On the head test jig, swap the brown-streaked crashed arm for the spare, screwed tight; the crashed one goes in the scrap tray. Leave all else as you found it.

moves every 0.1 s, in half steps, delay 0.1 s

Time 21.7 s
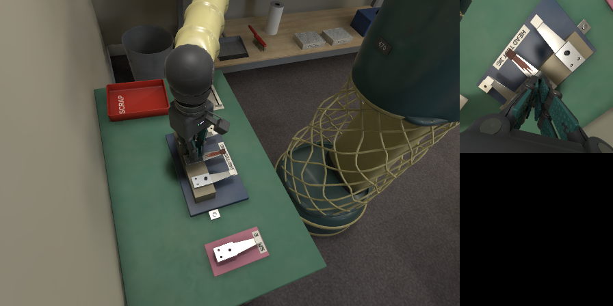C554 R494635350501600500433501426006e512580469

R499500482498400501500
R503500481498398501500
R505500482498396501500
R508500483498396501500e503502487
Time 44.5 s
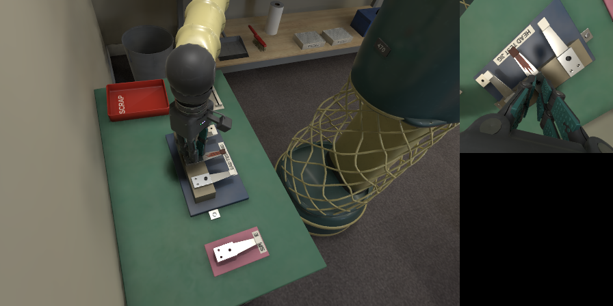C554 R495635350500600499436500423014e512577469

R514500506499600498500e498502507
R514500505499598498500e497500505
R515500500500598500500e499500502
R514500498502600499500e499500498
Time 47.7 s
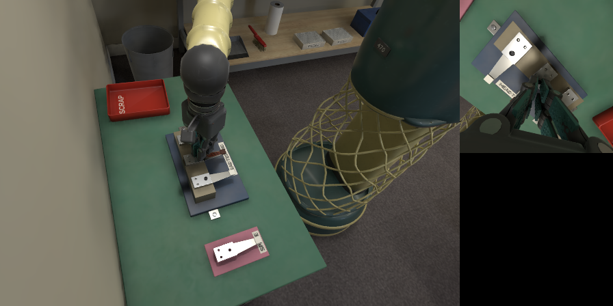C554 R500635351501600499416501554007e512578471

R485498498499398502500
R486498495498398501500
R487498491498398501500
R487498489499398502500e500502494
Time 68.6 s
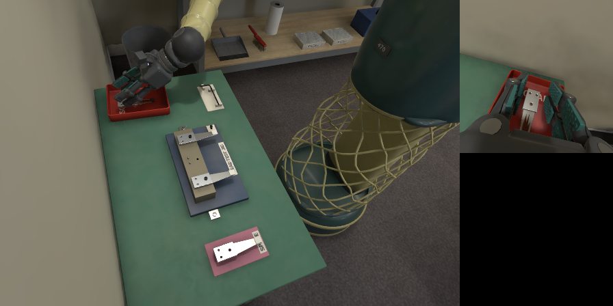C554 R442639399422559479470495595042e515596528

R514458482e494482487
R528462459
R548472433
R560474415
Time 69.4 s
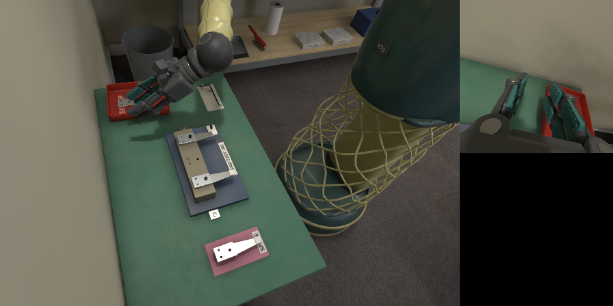C554 R459627375422558478470496595042e511592509

R571494402499498502500e500506407
R571494402497496503500
R571498404496496501500
R569498404496496501500
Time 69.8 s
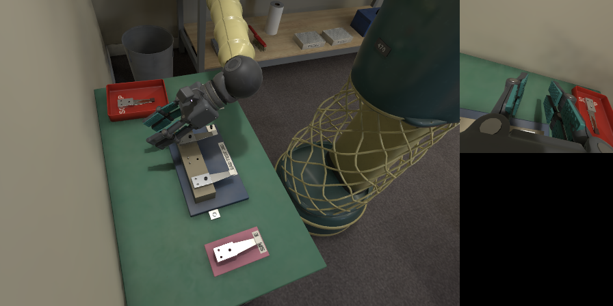C554 R474626354422557475468497595042e511593489

R569500403
R571502402497498503500e519510404
R571502404497496503500e524514404
R571504404
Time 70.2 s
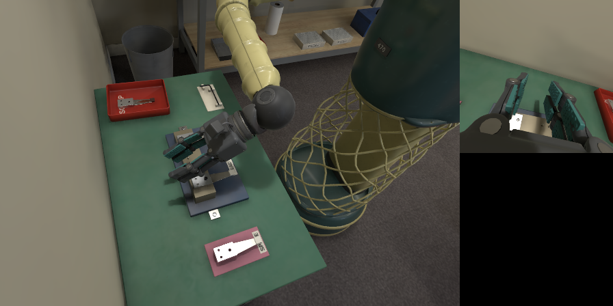C554 R491626330422556472466499594042e514594468

R569504404497496503500
R569508404
R568512409
R565514412498498501500
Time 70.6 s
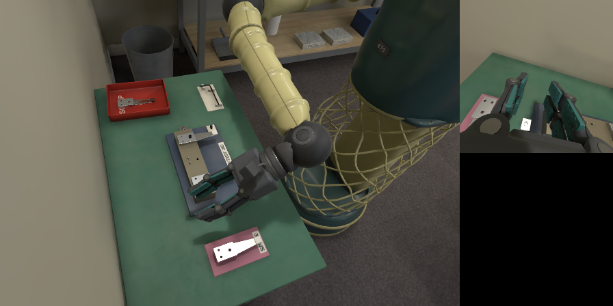C554 R506628309422554470464500593042e521595447

R556518425
R542522443
R528522465
R514518482
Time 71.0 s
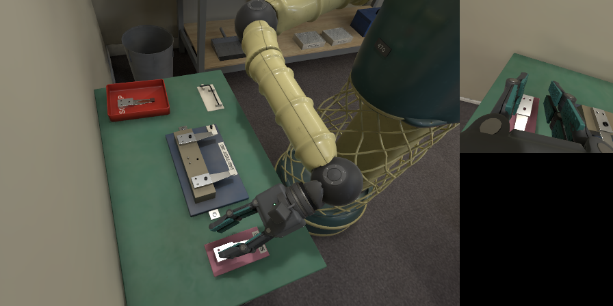C554 R517632294422554469463500593042e529597430

R506510492
hold
hold
hold
hold
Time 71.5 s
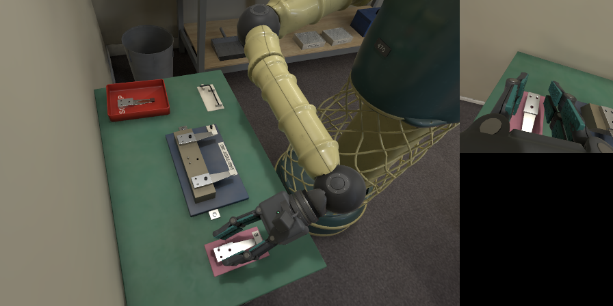C554 R518634293422554469463501593042e531599427

R499508504501500502500
R500516506
R501522504
R501522502
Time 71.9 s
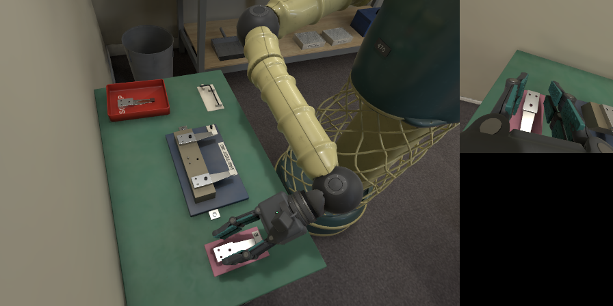C554 R518636293421553469463500593042e531599428

R500518500
R500512500
R502506499
hold
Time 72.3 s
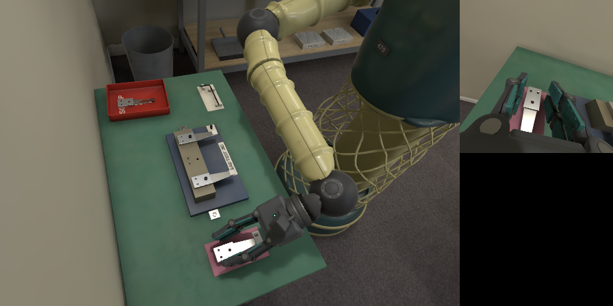C554 R518640294421553469463500593042e531601428

R500500500500500500460
R500500500500500500460
R500500500500500500460
hold
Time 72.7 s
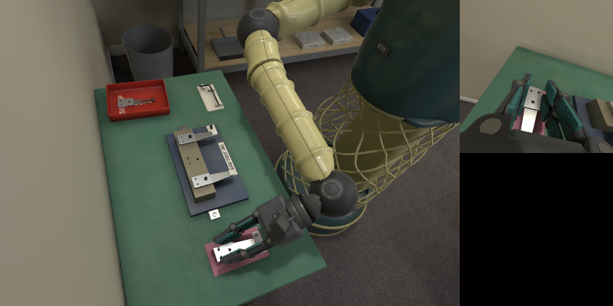C554 R518640294421553469463500593028e532602428

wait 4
R500496500
R500492500
R500484500
R499476502
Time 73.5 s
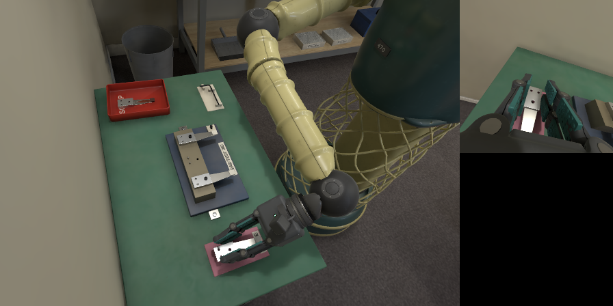C554 R518639293421553469463500593028e531601428

R495462514
R491450527e482482524
R479446553
R468452579
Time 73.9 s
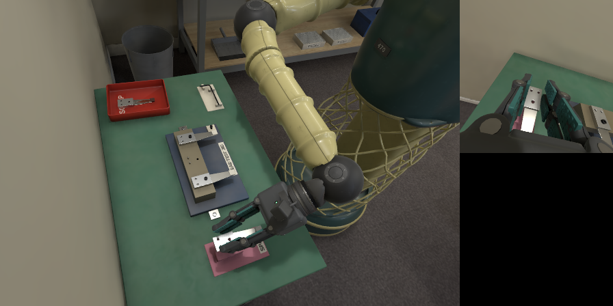C554 R516630298421553468463500593028e529598431

R460464596
R458478603
R458488603
R456496605
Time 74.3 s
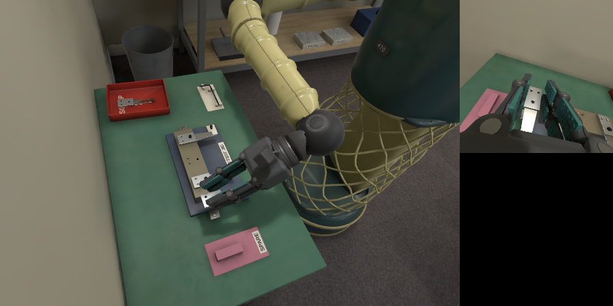C554 R508623319421553468462500593028e519594450

R456504605e471508607
R460514598
R468524579
R476528558
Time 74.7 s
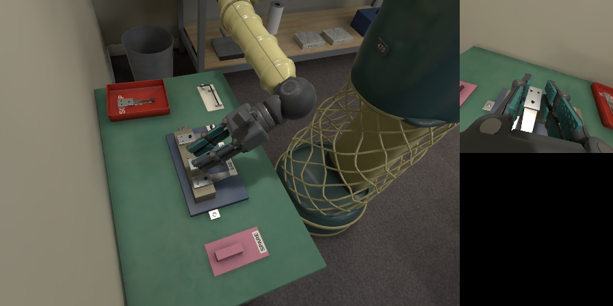C554 R499625340421553468463500593028e513595472

R487526535
R494522516
R497514505
hold
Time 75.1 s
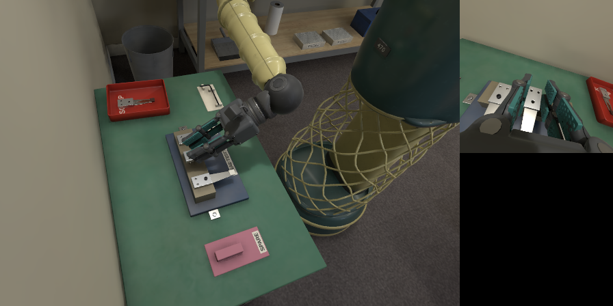C554 R497630347421553469463500593028e512597482

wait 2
R500502500
R500506500
R502508501
R502508499
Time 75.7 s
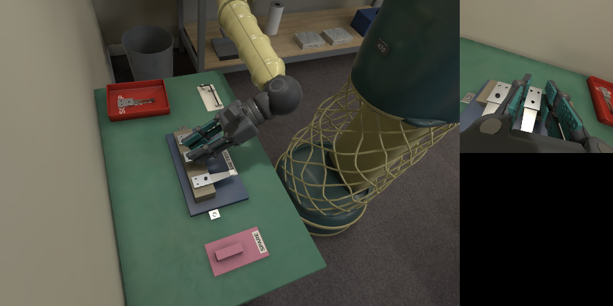C554 R496631347421553469463500593028e512597482

R500506500
R500504500
R500502500
R500506500
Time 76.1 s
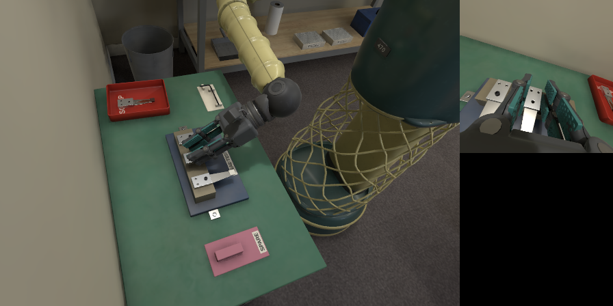C554 R497632347421553469463500593028e512598482

R500506500
R500504500
R500504500
R500504500
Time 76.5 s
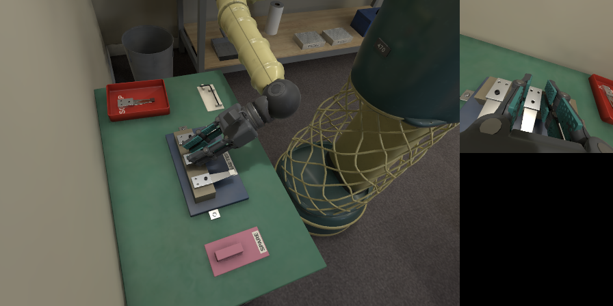C554 R497633347421553469463500593028e512599482

R500502500
R500502500
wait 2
R500502500500500500513
hold
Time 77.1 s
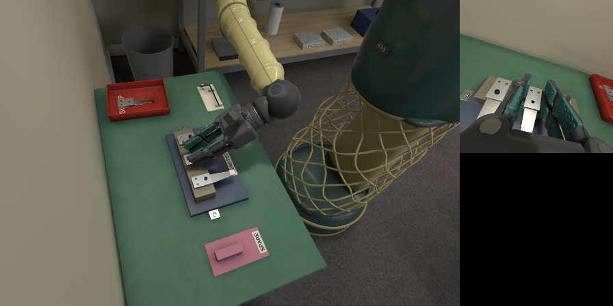C554 R497634347421553468463500593028e512599482

hold
hold
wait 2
R500496500
R500490500
